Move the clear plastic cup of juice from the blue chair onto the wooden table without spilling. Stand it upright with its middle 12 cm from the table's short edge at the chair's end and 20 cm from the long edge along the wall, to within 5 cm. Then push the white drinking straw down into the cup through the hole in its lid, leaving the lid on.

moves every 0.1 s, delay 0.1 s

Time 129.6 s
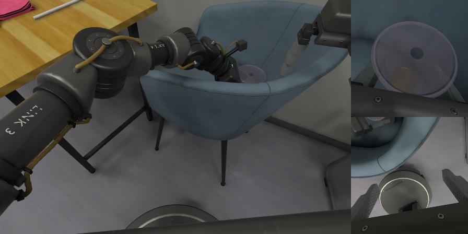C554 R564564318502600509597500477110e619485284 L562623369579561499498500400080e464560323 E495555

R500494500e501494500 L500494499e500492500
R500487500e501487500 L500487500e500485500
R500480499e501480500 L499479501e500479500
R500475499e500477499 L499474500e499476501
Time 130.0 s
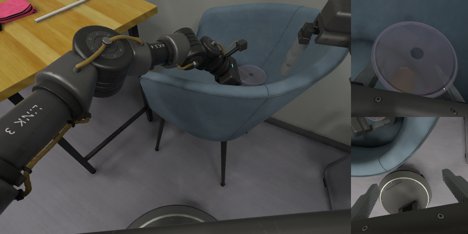C554 R564564318502600509597500477110e619486284 L562623368579562499498500400080e464561323 E495555

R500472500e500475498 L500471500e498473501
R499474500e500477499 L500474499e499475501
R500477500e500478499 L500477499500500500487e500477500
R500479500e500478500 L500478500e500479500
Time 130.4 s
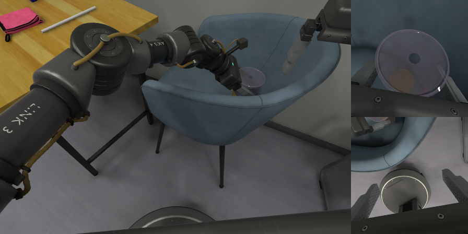C554 R564562318502600509597500477110e619486283 L562622368579561499498500400086e463560323 E495555

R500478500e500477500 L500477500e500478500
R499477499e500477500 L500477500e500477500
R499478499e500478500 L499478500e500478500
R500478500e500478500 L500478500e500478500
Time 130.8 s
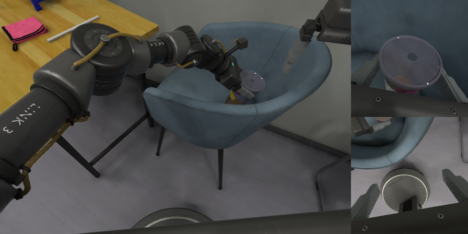C554 R564562318502600509597500477110e619486283 L562622368579562499498500400091e464560323 E495555

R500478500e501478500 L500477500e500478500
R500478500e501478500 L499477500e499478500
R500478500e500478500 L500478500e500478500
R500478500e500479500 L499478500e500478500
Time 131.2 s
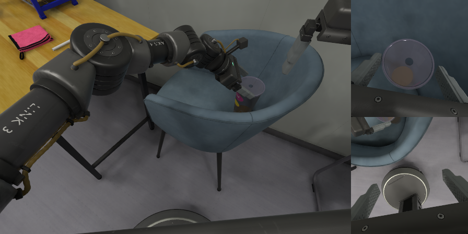C554 R564562318502600509597500477110e619486283 L562621369579561499498500400094e463560323 E495555

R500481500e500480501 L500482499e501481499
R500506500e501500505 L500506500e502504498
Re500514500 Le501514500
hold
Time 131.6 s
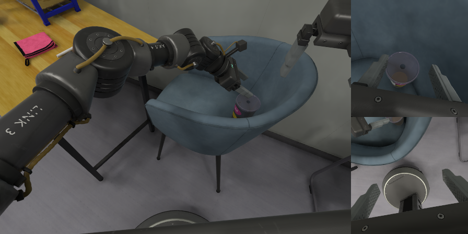C554 R565565318502600509597500477110e619484285 L562624369579562499498500400072e464559323 E495555

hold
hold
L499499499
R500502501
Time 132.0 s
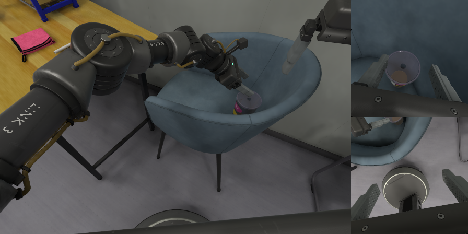C554 R565562318502600509597500477110e619485283 L562621369579561499498500400072e464559323 E495555

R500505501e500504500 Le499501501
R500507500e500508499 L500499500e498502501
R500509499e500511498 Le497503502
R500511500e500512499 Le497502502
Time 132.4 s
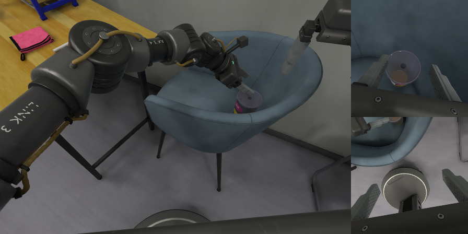C554 R565563318502600509597500477110e619484283 L562620369579561499498500400072e463557323 E495555

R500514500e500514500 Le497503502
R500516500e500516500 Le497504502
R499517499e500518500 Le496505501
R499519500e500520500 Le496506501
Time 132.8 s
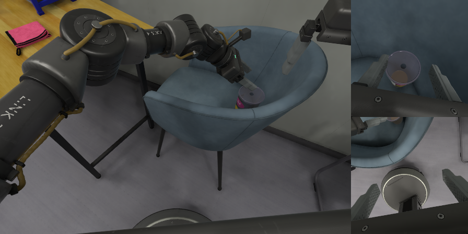C554 R565563318502600509597500477110e619484283 L562613369579561499498500400072e462552324 E495555

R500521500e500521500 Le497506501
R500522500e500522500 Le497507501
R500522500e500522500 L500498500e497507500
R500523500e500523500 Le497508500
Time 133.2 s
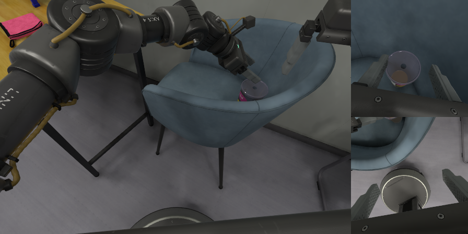C554 R564563318502600509597500477110e619483283 L562605369579561499498500400072e461546324 E495555

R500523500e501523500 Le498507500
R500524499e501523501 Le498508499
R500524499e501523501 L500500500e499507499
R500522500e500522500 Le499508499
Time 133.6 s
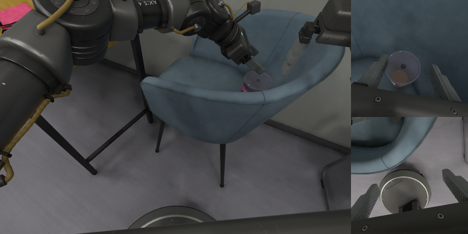C554 R565564318502600509597500477110e619484283 L562596369579561499498500400072e460540324 E495555

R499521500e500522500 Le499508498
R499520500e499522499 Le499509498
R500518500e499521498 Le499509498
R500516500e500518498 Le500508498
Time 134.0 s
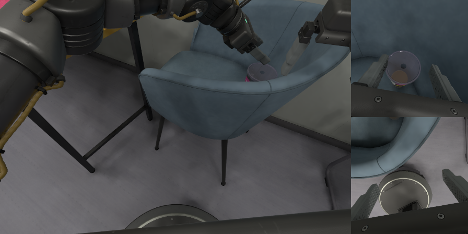C554 R564563318502600509597500477110e619484284 L562587369579562499498500400072e459534323 E495555

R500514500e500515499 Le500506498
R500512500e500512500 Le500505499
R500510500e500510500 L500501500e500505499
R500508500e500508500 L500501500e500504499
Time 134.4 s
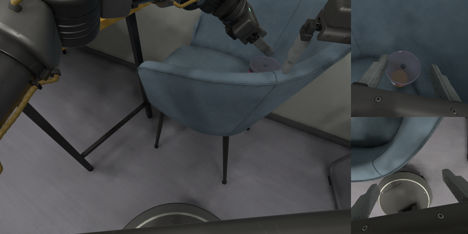C554 R565562318502600509597500477110e619484283 L562581369579561499498500400072e459531323 E495555

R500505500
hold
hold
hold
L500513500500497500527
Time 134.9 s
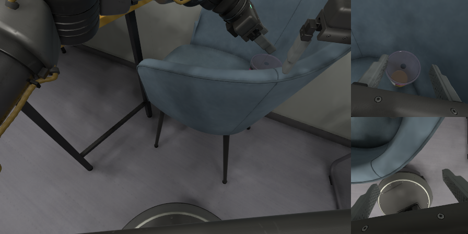C554 R565562318502600509597500477110e619485283 L562579369579561499498500400072e459531322 E495555

L500525500500494500500
L500534500500492501500
L500536501500491501500
L502538501500491501500
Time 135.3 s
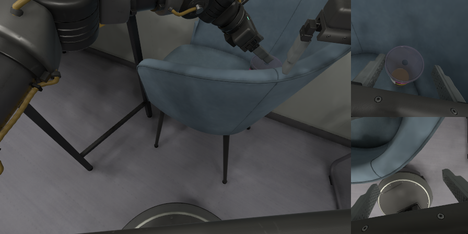C554 R565562318502600509597500477110e619485283 L562587369579562504505500400088e458535324 E495555

L504539501500492501500
L509537502500493501500
L513535503500495500500
L516529503500497500500
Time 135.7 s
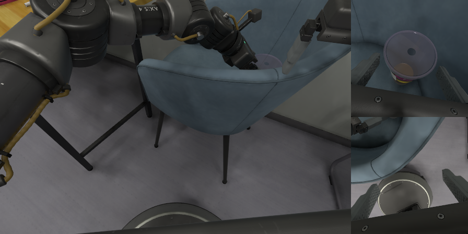C554 R565562318502600509597500477110e619485283 L564603369577563512516500401099e459544324 E495555

L516522503
L513514502
L508509501
hold
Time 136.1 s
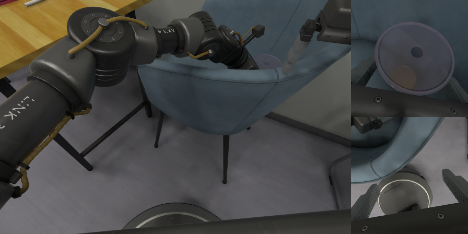C554 R565562318502600509597500477110e619485283 L570612370576563514518500402099e468552322 E495555

hold
hold
L500500500500500500473
hold
hold
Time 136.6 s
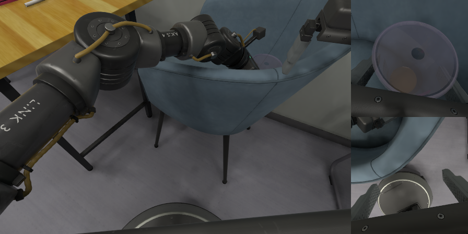C554 R565562318502600509597500477110e619485283 L571613371576563514518500402099e469553321 E495555

hold
hold
hold
hold
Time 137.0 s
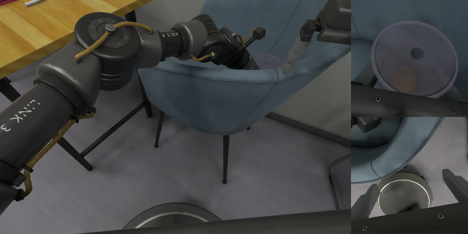C554 R565562318502600509597500477110e619485283 L571613371576563514518500402079e469553321 E495555

hold
L500499500500500500492 E504492
E514469
E527441
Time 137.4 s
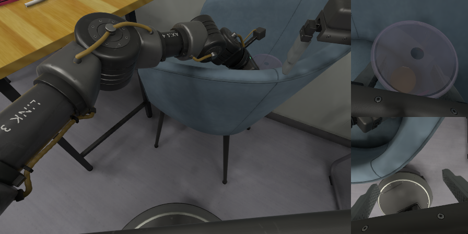C554 R565563318502600509597500477110e619485283 L571613370576563514518500402079e469553321 E496555

E535422
E534425
E523449
hold
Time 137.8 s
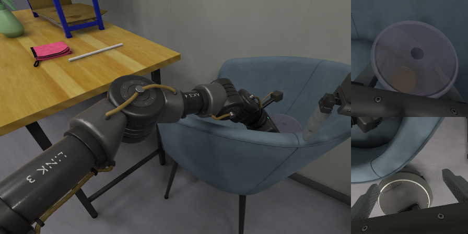C538 R575567305503600508594500465110e624490264 L588618357578563504505500400078e481558321 E503539

hold
hold
hold
hold
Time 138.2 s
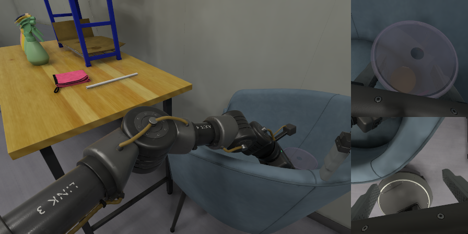C533 R578569301504600508592500461110e626491257 L593620352578563501501500400078e485560321 E505534

hold
L496491501
L491481503e489481507
R499500499 L485468507
L480460508500499500500
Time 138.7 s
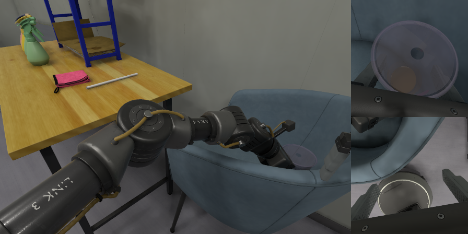C533 R578569301504600508592500461110e626491257 L591616353578563501501500400078e482557322 E505534

L474454511500497500500
L470452513500496500500
L466453516500496500500
L464455517500495499500e463465506
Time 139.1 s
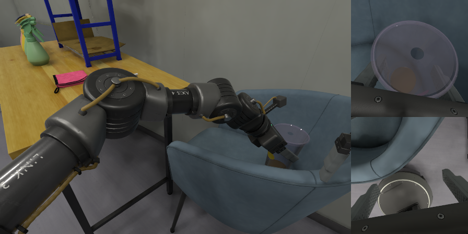C533 R578570301504600508592500461110e626491257 L581598357577563504506500400078e471544327 E505534

L462457518500493499500e462467504
L461457517500493500500
L461457517500493500500
L462457518500493500500
